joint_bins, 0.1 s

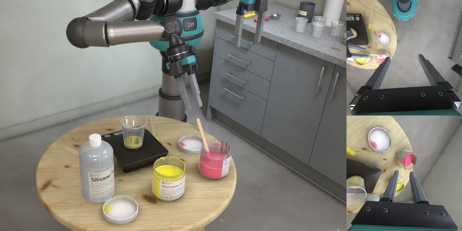R joints 58 74 -54 127 -114 78 -58, 416 -253 194, 48 5 -87, 82 31 47, 30. L joints 119 10 -94 77 118 -97 68, 399 -36 349, 0 0 -100, 0 100 0, 80. Torso joints 373. Camera 1187 -949 744, -68 55 -50, 60 79 5

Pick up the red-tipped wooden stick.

125 125 126 124 123 125 128 81 128 128 128 128 128 128 128 255 128
